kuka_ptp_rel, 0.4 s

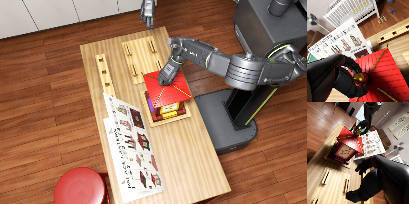R joints 117 74 -119 107 122 -57 -47, 463 -280 281, 0 0 -100, 36 93 0, 51, tips 13 8 105, 20 71 106, 5 71 105, -8 34 56, -18 33 50. L joints 125 13 -126 109 93 -63 112, 474 26 264, -21 -10 -97, -89 -39 23, 35, tips 13 -15 104, 20 -63 106, 6 -63 105, -8 -34 55, -18 -33 50. Torso joints 784. Base. Camera 718 598 1296, -13 -42 -90, -96 28 1

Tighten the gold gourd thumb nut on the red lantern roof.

R: PTP_REL {A1 0.00, A2 0.11, A3 -0.01, A4 0.09, A5 -0.05, A6 0.02, A7 -0.02}
R: GRIP(50.5)
L: PTP_REL {A1 -0.32, A2 -8.33, A3 -2.87, A4 -11.24, A5 20.21, A6 -10.53, A7 33.85}
L: GRIP(25.0)
L: SET_thumb({thumb_x 0.0, thumb_y 2.9, thumb_z 0.1})
L: SET_index({index_x 0.0, index_y 6.2, index_z 0.0})
L: SET_middle({middle_x 0.0, middle_y 5.0, middle_z 0.0})
